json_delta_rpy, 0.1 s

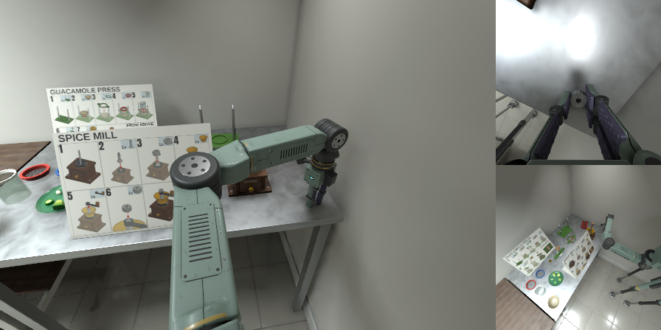R 719 -286 21, 0 0 -100, 54 -84 0, 24. Base. Head -7 37. Camera 243 -11 541, 80 -10 -60, -12 -99 0

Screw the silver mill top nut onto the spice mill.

{"arm": {"position": {"x": 0.0, "y": 0.0, "z": 8.6}, "grip": 0.11}}
